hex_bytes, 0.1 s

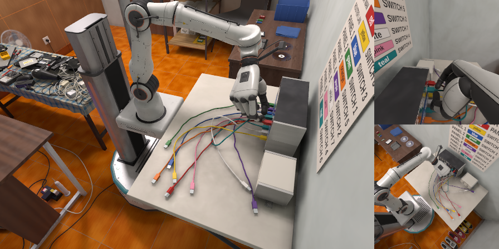R 247 584 566, 41 85 -33, -57 -4 -82, 0, tips 23 50 155, 26 81 157, 9 62 96, -14 59 85, -31 57 77. Base. Camera 698, -4 73 68, 100 5 0

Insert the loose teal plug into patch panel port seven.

7EE8037F6800800800F6280080080080081780D800800800800800800800800800800800800
